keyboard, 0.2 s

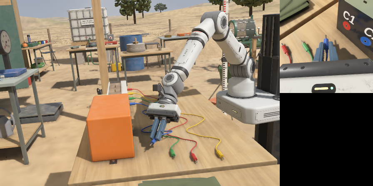R 24 386 806, -37 63 -68, -86 3 51, 11. Camera 431, -2 27 96, 100 8 0

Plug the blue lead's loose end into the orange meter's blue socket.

> a1 r2 w6 i1 e8 x11
